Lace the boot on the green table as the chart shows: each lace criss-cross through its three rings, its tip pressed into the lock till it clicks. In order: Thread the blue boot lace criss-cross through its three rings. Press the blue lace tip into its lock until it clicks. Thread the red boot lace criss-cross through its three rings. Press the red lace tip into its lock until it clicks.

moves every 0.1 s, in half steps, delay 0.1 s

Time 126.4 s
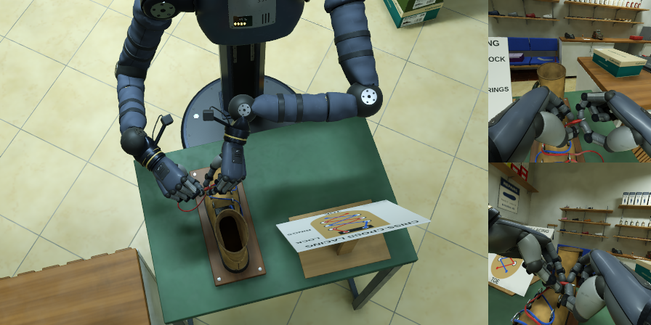C566 R480865386574562473524438425000t518537607i519553609m506545565r490542558l478541552e422882487 L483863389442575467466514593000t515464625i516442626m507456574r490460566l479461560e582837439

Lt500495500i501505500
Lt500495500
Lt500499499i500502499
Lt501492498i501509498m500500499r500500499l500500499
Lt501488496i502513496m500500497r500500497l500500497
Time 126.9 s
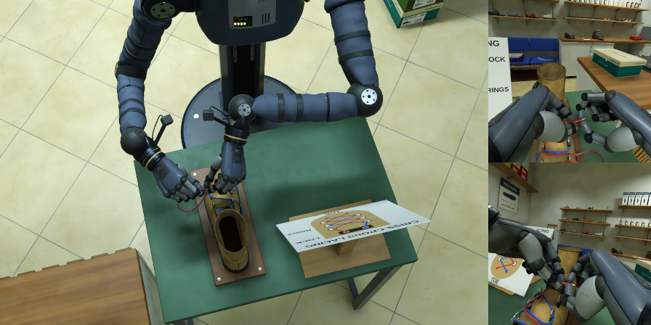C566 R480865386574562473524438425000t517537607i519553609m506545565r490542558l478541552e422882487 L483863389442575467466514593000t515462625i516444626m507456574r490460566l479461559e582837439

Lt501487496i502513496
Li502513495m500500497r500500497l501500497
Lm500500497r500500497l501499497
Lm500500497r500500497
Lm500500497r500500497l500500498
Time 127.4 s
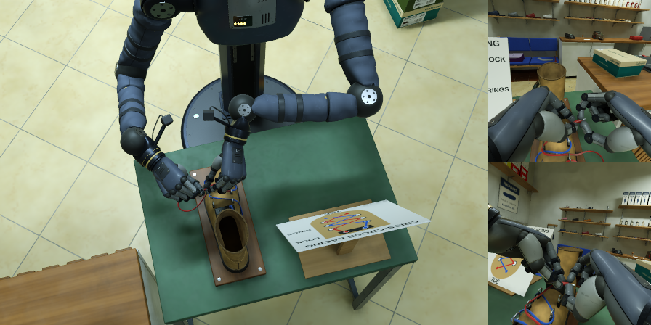C566 R480865386574562473524438425000t517537607i519553609m506545565r490542558l478541552e422882487 L483863389442575467466514593000t515460625i516445626m507456569r490460561l479460555e582837439

Rt501503498i501497498 Lm500500497r500500497l500500498
Rt500501499i500499499
Rt500499500i500501500 Lm500500497r500499498l500499498
Rt500498500i500502500
Rt500496500i500504500
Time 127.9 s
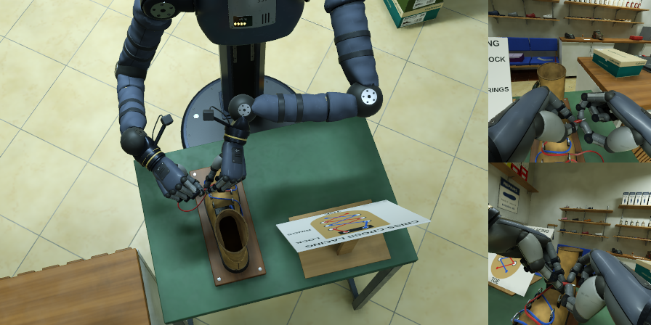C566 R480865386574562473524438425000t517536606i519554609m506545565r490542558l478541552e422882487 L483863389442575467466514593000t515460625i516445626m507456565r491459558l479460552e582837439

Rt500495501i499505500 Lm500499498r499499499l500499499
Rt500495501i499507500m500499504r500498503l500499503
Rt500499500m500500506r500497504l500499504 L500500500
Rt500501499m500500506r500499506l500499503 Lr500499499
R497496502m500500505
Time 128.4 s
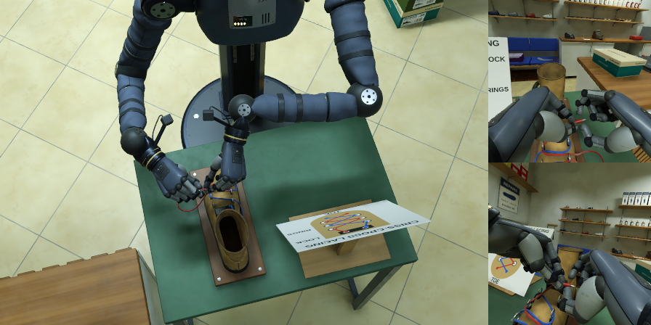C566 R480865386574562473524438425007t517531607i518562608m506544569r490540561l478540555e422882487 L483863389442575467466514593000t515460625i516445626m507455563r490459557l478459551e582837439

R491492504m500499504r500501503l500500502
R486490505504498499500i499499499r500500502 L504500499498500494500e499488496
R484490501509496499500r500500502 L509502499497500485500e497480492
R488498496517496500500l501500502 L515502497495500475500e492476488
R495510489526494499500 L518504498493500468500e489474488
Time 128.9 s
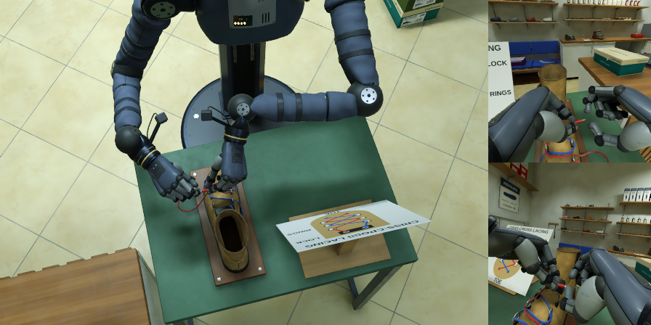C566 R477863386575562477525442423005t517532606i518561608m506543574r490540566l478540558e419880487 L485864389448578466467518593000t515460625i516445626m507455563r490458556l478459551e582835439

R502518484532492497500 L521504498492500467500e487472487
R505520482534492496500 L521504498494498466500
R508522483534492496500 L521506498494498466500
R506522484534492496500 L518506498492500467500
R506522484535492498500 L515510497493500471500
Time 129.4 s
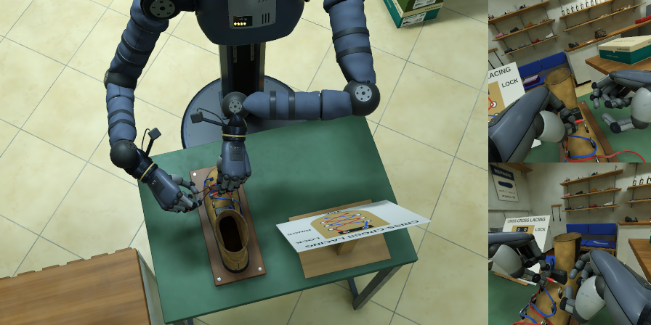C566 R478869383578563504530469410005t517532606i518561608m506543574r490540566l479540559e416876474 L492866388477588459476536590000t515460625i516445626m507455563r490458556l478459551e578828435

R508522483535492498500 L512516497496500476500
R505522482534492496500 L507522495497500485500
R504522485529492497500 L501526494e490502500
R505516489523494499500 L499522496
R504510492514496500500 L499512498
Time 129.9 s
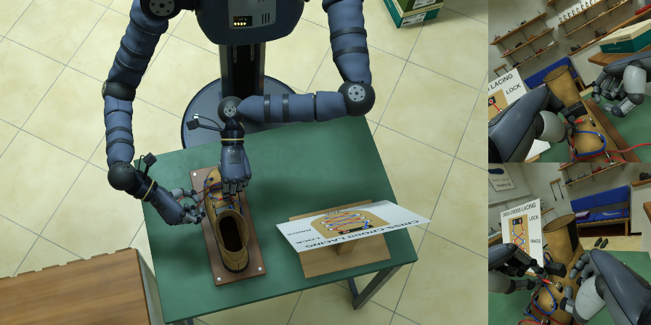C566 R479874379578556528536495407005t517532606i518561608m506543574r490540566l479540559e417872463 L494871386488589456480541589000t515460625i516445626m507455563r490458556l478459551e575827435

R502504496507498500500 L500506500
hold
L500500500
hold
hold
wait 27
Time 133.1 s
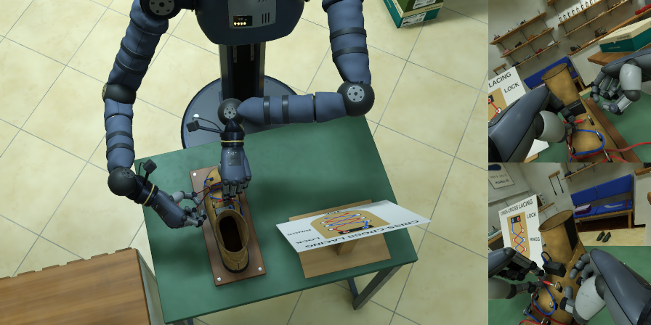C566 R480875379578555530537498407005t517532606i518561608m506543574r490540566l479540559e417871462 L494872386487589457480541589000t515460625i516445626m507455563r490458556l478459551e575828435

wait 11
R500500500499500498500 L497500499498498501500
R501500502497502499500 L497502499497496502500
R499502503496502498500 L492504498497494502500
R499502503493502497500 L488504496497494502500
R501502502493502497500 L485506496497496502500
R501500502493504497500 L484506494
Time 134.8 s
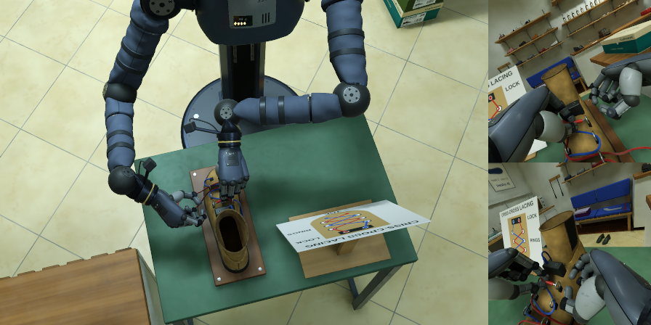C566 R480875379579555527536494407005t517532606i518561608m506543574r490540566l479540559e418873464 L492873385488588454476543587000t515460625i516445626m507455563r490458556l478459551e571830435

R501502502493504497500 L486506493
R501502504493502497500 L487506495e488514503
L488504496e490520507
R501500502496502498500 L493502497e495520506
hold
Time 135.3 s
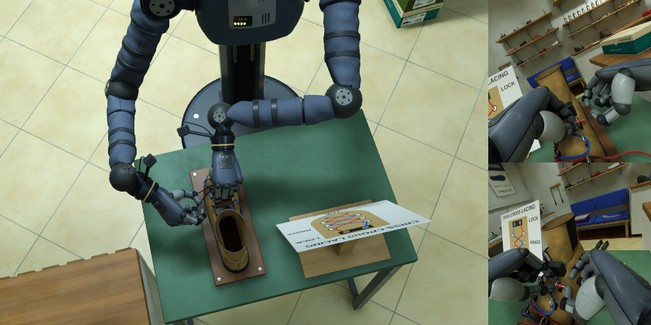C566 R480875380581554522533488406005t517532606i518561608m506543574r490540566l479540559e419874467 L488874384488588453475543587000t515460625i516445626m507455563r490458556l478459551e568834436

R501500502500500500500 L500502500
hold
hold
R503504501496502498500
R508506502491504497500
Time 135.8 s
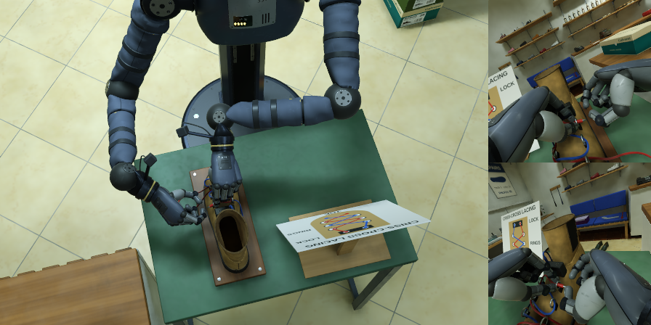C566 R480876380581554521533487406005t517532606i518561608m506543574r490540566l479540559e419875468 L488875383487587453475543587000t515460625i516445626m507455563r490458556l478459551e568834436

R513510505486506493500
R517514508483508492500
R519514506486506493500
R517510503489504495500
R513508501
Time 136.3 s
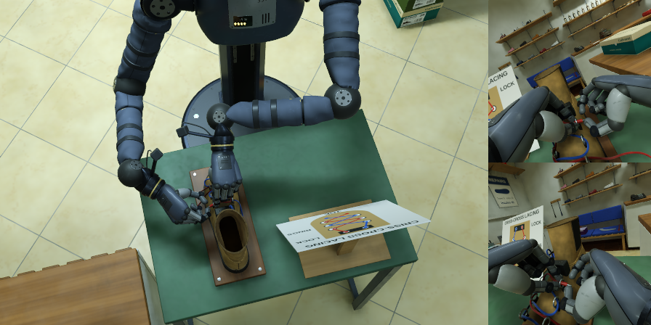C566 R484878381585551510527474407005t517532606i518561608m506543574r490540566l479540559e424880474 L488874384487587453475543587000t515460625i516445626m507455563r490458556l478459551e568834436

R507504500
R503502501
hold
Rt500504500i500496500
R500500500t500505500i500495500
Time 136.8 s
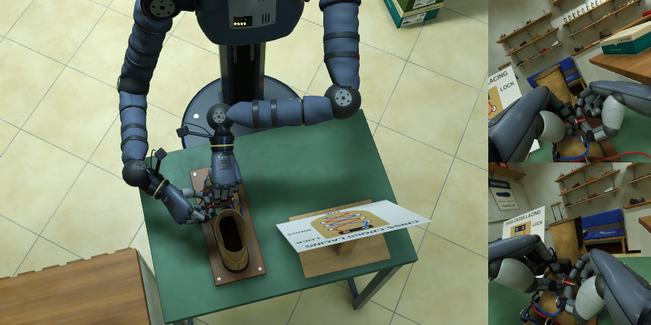C566 R486879381585551509526472408004t517533606i518561608m506543574r490540566l479540559e425880475 L488875384487587453475543587000t515460625i516445626m507455563r490458556l478459551e568834436

hold
Ri501495500
Ri501495500
Rt500496500i501495500
Rt500499499i500499499
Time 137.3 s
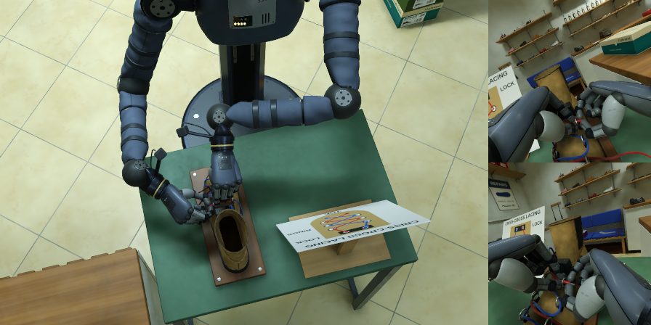C566 R486879381585551509526472407000t517536607i519555608m506543574r490540566l479540559e425880475 L488875384487587453475543587000t515460625i516445626m507455563r490458556l478459551e568834436

Rt501504497i500497497m500500498r500500498l500500499
Rt501508497i501495496m500500497r500500497l500500497
Rt501504498i501496497m500500497l501500497
Rt500502500i500497499m500500497r500500497
Ri500497499m500500497r500500497l501501498
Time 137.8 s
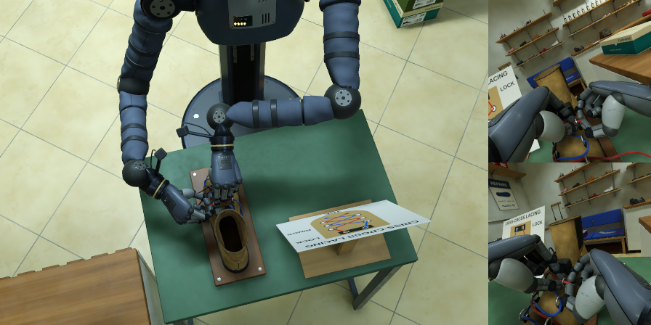C566 R486879381585551509526472407000t518537605i519554607m507543571r490540563l479540556e425880474 L488875384487587453475543587000t515460625i516445626m507455563r490458556l478459551e568834436

Rm500500497l500500498
Rt500503499i501496498m500500497r500500497l500500498
hold
Rm500501498r500501498l500501498 Lr500499499l500499500
Lt501493497i501508497m500500502r500500501l500500501
Lt500501499i500500499m500501505r500501504l501502506
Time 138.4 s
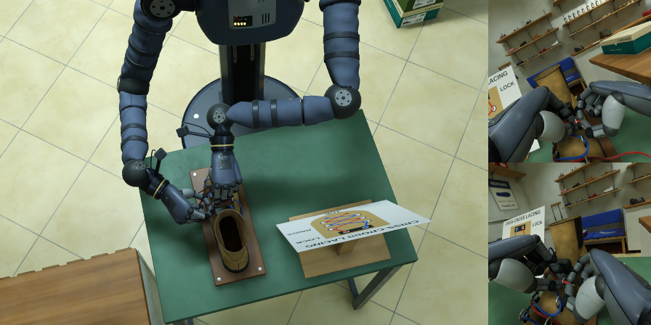C566 R486879381585551509526472407000t517537606i519554608m507544566r490541559l479541553e425880474 L488875384487587453475543587000t515460625i516445626m507455563r490457556l478458551e568834436

Rm500500499r500501499 Lt500506500i499494500m500503508r500501506l501502505
Lt500506500i499494499m499501508r500501505l501502506
Lt500506500i499493499l500501504
Lt501504500i500497500m500499503r500500502
Lm500500502r500500502
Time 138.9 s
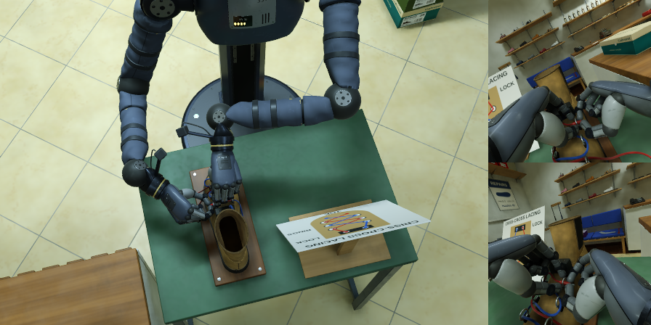C566 R486879381585551509526472407000t517537606i519553608m507544565r490542558l478541552e425880474 L488875383487587453475543587004t515467624i516439625m506456573r490459563l479461558e568834436

Lt501499500i500498500r500501503
R497500499 L501494502t500494499i500503499m500500499r500501501
R494502499 L502488506t500499500i500501500m500500501r500500502e503512505
R489504495 L502480511r500500501e507516507
R487506495 L505476514501500502500i500499501m500500501e508508504
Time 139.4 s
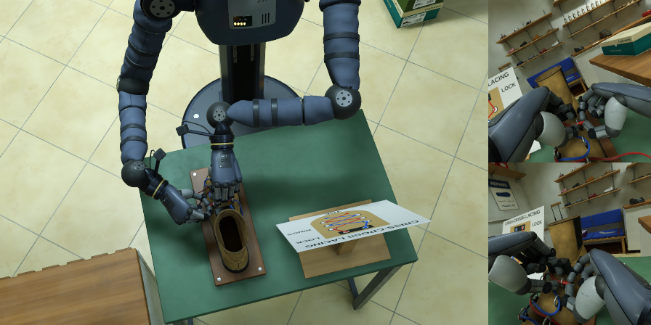C566 R484880380585551509526473407000t517537606i519553608m507544565r490542558l478541552e425880474 L488872385487588453475543587003t515466624i516440625m506457574r490460566l479461559e569836437

R486504493498500501500 L505466514502500503500
R484504494498500504500 L503458512503502505500
R481502494497502509500 L503450512506504508500
R480498492496502515500 L506444515508504512500e520478494
R481494494494502519500 L503438522509504513500e522464490
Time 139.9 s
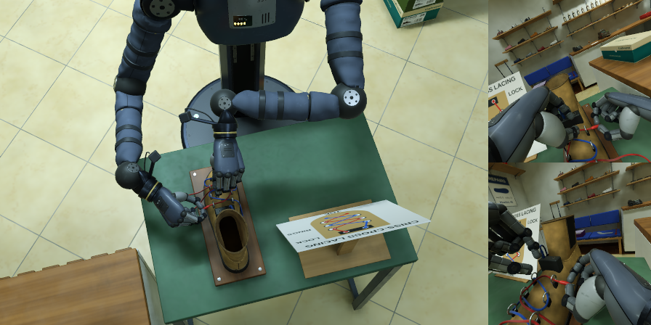C566 R479881378582557507527472408000t517537606i519553608m507544565r490542558l478541552e422878473 L489860389481588457475537589005t515467624i516439626m506457575r490460566l479461559e573833436

R479494495493504522500 L502438528509504513500e519468492
R483496497494504516500 L501450523507504510500e514480495
R491498497495502511500 L500466517505504507500
L498482508503502505500
R499498498
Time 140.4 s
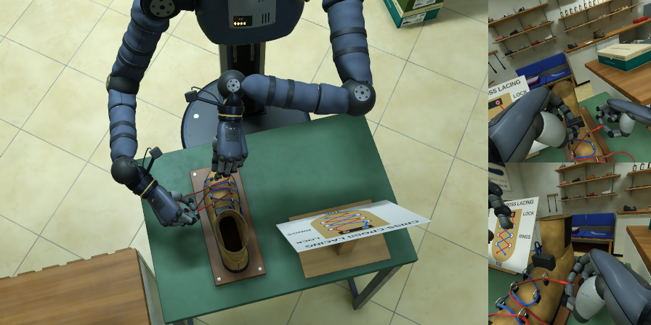C566 R476880377574567502529471409000t517537606i519553608m507544565r490542558l478541552e418876473 L489849394472589463475530592005t515467624i516439626m506457575r490460566l479461559e576828435

hold
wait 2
Lt500505501i499493501
Lt500517503i499485502
Lt499532502i498467501
L501500502t500536498i499465498
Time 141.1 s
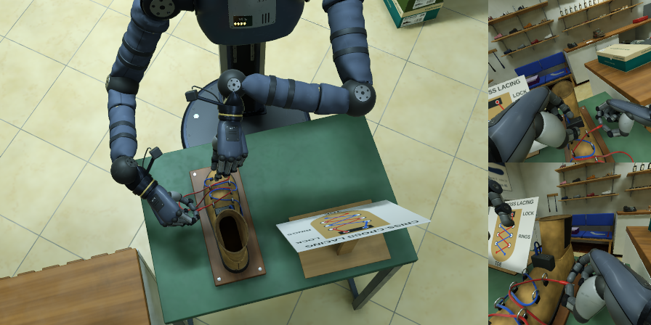C566 R476880377574567502529471409000t517537606i519553608m507544565r490542558l478541552e418876473 L489849394472589463475530592020t515478627i515428627m506456575r490460566l479461559e576828435

Li501478498
Lt500516496i501487496
Li501494498
Lt500504499
hold
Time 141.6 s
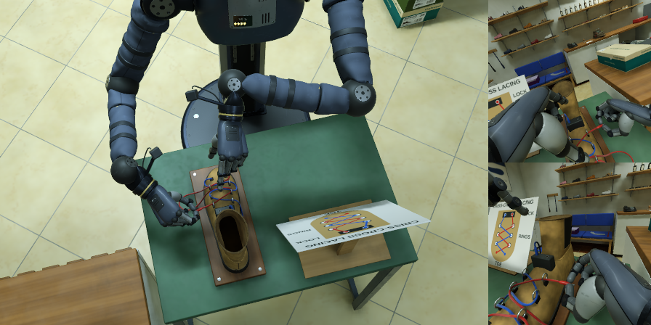C566 R476880377574567502529471409000t517537606i519553608m507544565r490542558l478541552e418876473 L489849394472589463475530592070t515512623i515398625m506456575r490460566l479461559e576828435

R498498501499500503500 L499500498t500489501i500505500
R492496498497502507500 L498498497t500484501i500512501
R485490496496502512500 L492498496501500502500t500485498i500510500
R474482494495504521500 L487496492502502503500t500488492
R466474492490504528500 L482496488502502503500t501487483i500507489
